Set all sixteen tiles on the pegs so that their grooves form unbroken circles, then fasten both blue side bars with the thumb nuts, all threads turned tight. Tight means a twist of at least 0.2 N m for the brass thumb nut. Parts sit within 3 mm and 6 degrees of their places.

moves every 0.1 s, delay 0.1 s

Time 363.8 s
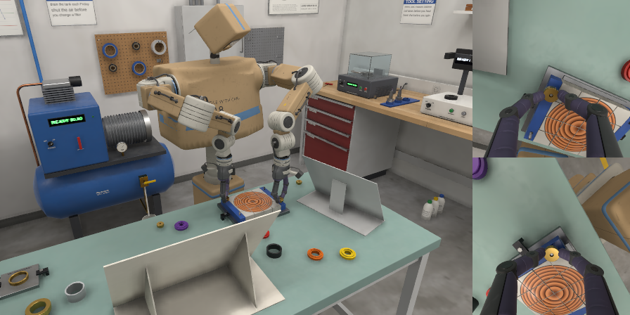C524 R489665533499600500517500599018t500483645i500518646e472568492 L542665531500600501441500419018t500518645i500483646e566561567

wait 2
Rt500515494i500478491 Lt500486494i500522490
Rt500499500i500499500 Lt500501500i500501500
Rt500498500i500502500 Lt500502500i500498500
Rt500497500i500504500 Lt500503500i500497500
L501499500t500502500
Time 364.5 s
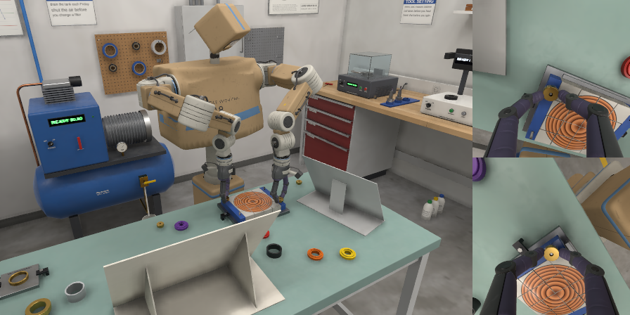C524 R490665533500600500517500599023t500480646i500520646e472568492 L542665531500600500440500420023t500520645i500480647e566561567

R500499502
Ri500500499 Lt500499500
Lt500499500
hold
Rt500500499
hold
Ri500500501
hold
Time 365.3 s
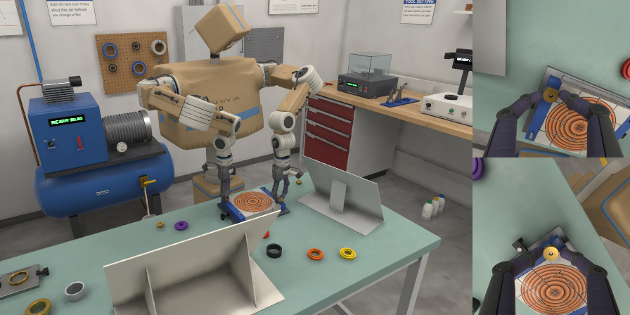C524 R490665533500600500517500599026t500478645i500522646e472568492 L542665531500600500441500419025t500520645i500479646e566561567

Rt500503501i500497501 Lt500497501i500504500
Ri500496500
Rt500498501i500495500 Lt500501500i500501500
Ri500495500 Lt500491496i500515494
Rt500512496i500485495 Lt500480490i500530485
Rt500524490i500471485 Lt500472485i500540476
Rt500531484i500461475 Lt500473486i500538478
Rt500529485 Li500538478
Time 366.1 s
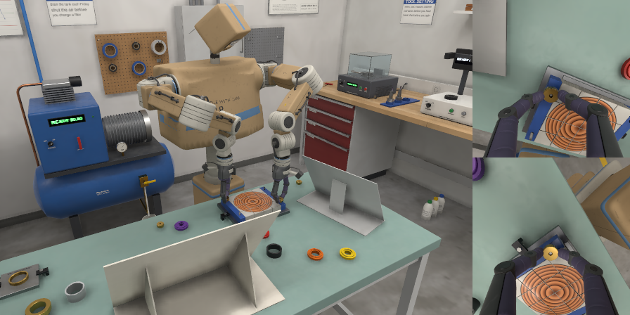C524 R490665533500600500517500598019t500481646i500517646e472568492 L542665531500600500441500419019t500518644i500482645e566561567

R500498501500503499500t500529485i500460475 L499498501500503499500
R500498501500507499500 L500498501500508499500e502505500
R499498501500510500500 L500498501500511500500
R500498501500511500500 L500498501500512500500
R500498501500512500500e500497500 L501498500499512500500
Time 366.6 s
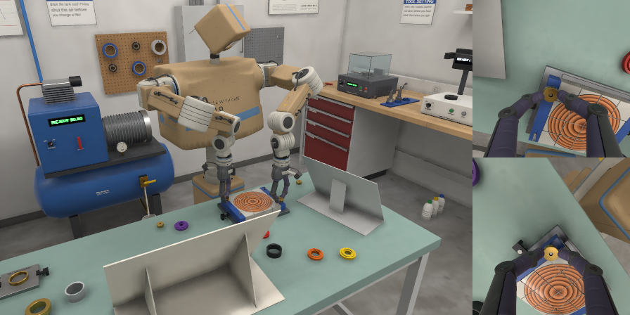C524 R490665533500600500528500596018t500482645i500517646e471569492 L542665531500600501432501427018t500517644i500482645e566562567

R500498501500512500500 L501498500499512500500
R500498501500509500500 L501498500500510500500
L500498500500505500500
hold
hold
